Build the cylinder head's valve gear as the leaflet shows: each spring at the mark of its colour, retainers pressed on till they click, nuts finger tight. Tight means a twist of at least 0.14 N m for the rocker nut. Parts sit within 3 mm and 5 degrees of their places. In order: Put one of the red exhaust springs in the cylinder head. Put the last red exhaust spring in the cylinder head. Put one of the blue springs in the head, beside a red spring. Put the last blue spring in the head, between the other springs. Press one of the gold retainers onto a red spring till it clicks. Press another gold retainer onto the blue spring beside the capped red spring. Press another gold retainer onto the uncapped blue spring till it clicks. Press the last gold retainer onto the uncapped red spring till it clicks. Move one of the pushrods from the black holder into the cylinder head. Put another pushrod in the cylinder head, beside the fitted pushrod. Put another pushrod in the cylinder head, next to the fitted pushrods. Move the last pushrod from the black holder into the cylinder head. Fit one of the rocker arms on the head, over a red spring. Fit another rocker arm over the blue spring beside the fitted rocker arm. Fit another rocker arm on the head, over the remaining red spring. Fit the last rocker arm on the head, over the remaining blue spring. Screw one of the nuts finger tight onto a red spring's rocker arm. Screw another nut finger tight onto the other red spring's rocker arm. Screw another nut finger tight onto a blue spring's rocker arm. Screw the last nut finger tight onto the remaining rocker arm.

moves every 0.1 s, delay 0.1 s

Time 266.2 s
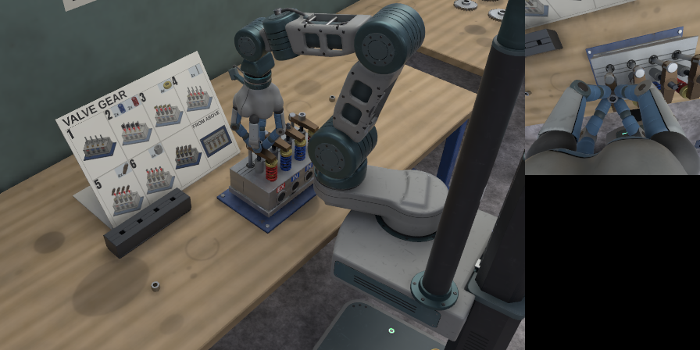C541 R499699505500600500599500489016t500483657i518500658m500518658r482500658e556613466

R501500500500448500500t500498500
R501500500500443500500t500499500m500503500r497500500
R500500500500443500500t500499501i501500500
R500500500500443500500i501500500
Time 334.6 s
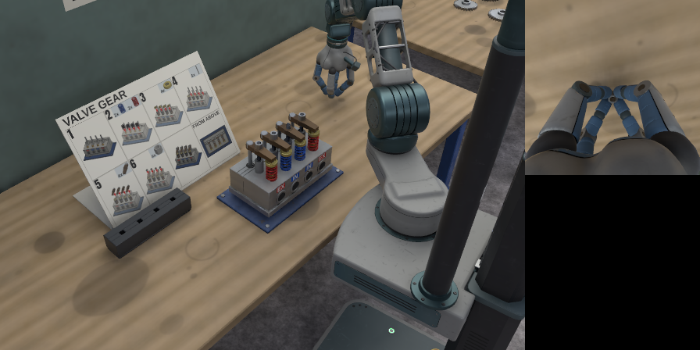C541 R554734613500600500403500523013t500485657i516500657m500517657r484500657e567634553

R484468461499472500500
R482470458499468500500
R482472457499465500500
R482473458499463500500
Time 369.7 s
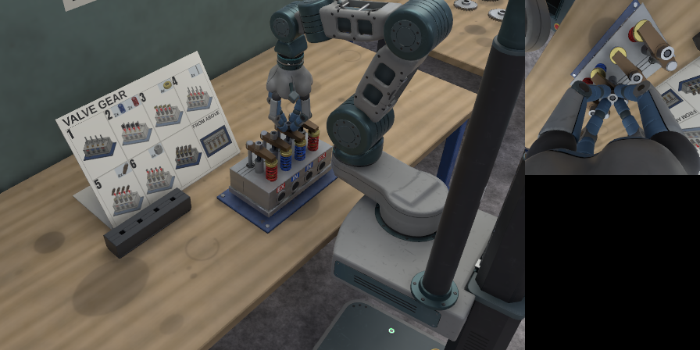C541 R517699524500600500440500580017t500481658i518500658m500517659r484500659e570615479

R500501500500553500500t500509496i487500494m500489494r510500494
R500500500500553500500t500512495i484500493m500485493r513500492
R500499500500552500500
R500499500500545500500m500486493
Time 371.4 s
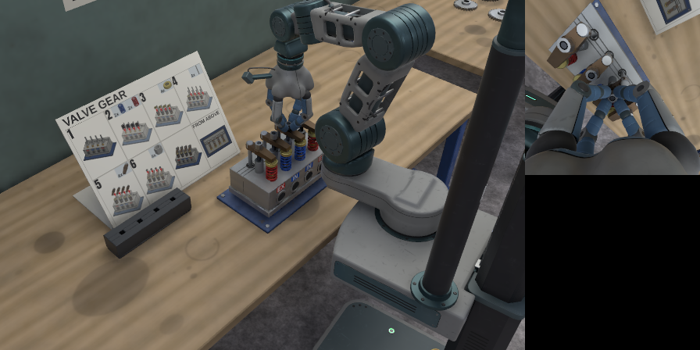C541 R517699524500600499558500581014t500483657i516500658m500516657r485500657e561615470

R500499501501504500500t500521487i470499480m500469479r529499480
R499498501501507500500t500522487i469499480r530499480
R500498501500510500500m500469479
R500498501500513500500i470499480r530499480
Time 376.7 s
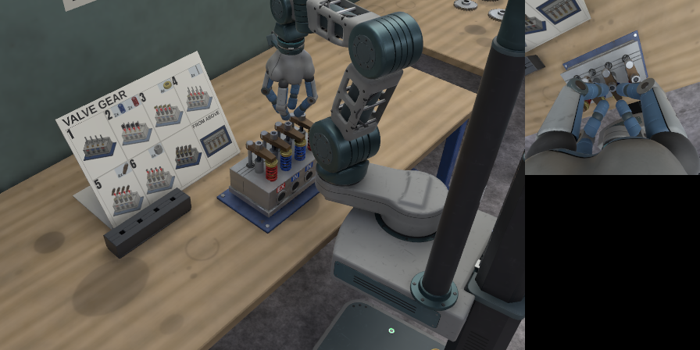C541 R517689524500600500594500466025t500478657i522500658m500522658r478500658e554615462

R499492501t500482500i518500500m500518500r483500500
R498484502t500472500i529500500m500529500r471500500
R496475504t500476501i529500500m500529500r471500500
R493469507t500482500
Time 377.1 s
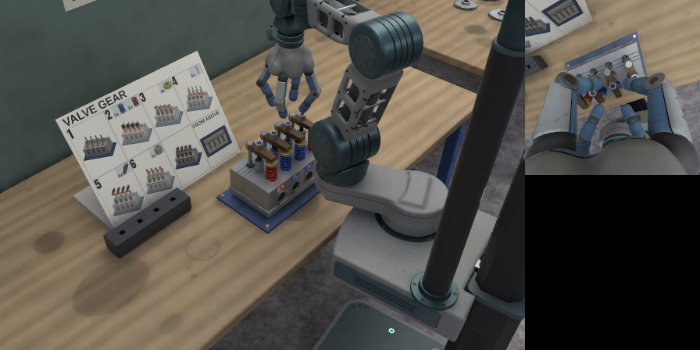C541 R516684524500600500594500466064t500458658i541500658m500541658r459500658e554615462

R491471509
R490477509
R492485508
R494491506t500499500
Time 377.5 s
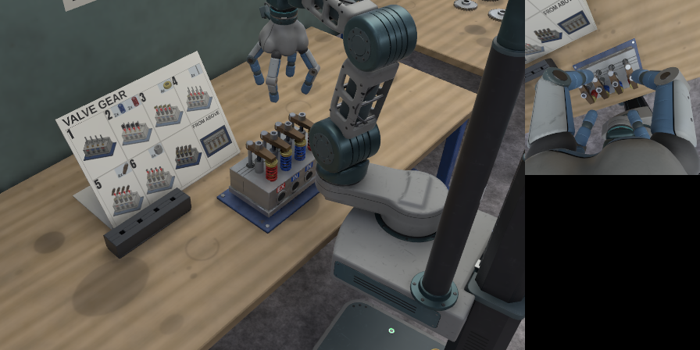C541 R512673528500600500594500466091t500445658i556500658m500555658r445500658e552613467

R497495503
hold
hold
hold
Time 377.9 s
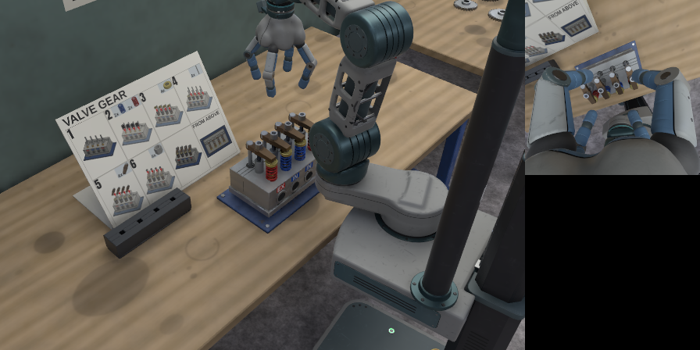C541 R511671529500600500594500466092t500444658i556500658m500555658r444500658e551613469

hold
hold
hold
hold
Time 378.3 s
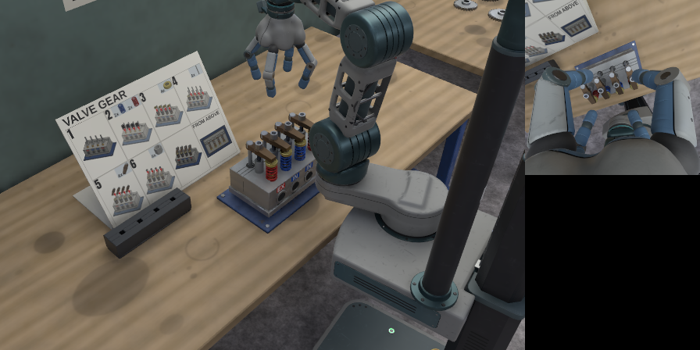C541 R511671529500600500594500466092t500444658i556500658m500555658r444500658e551613469

hold
hold
hold
hold
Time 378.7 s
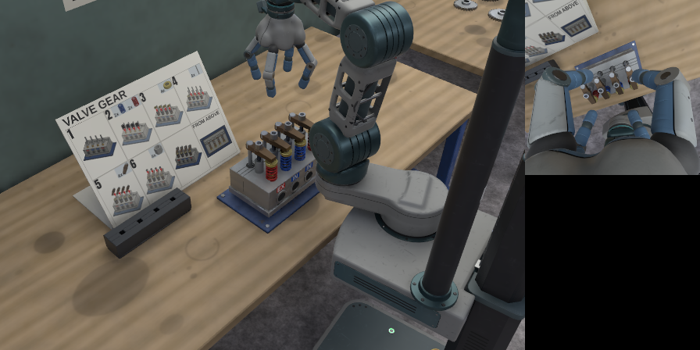C541 R511671529500600500594500466092t500444658i556500658m500555658r444500658e551613469

done
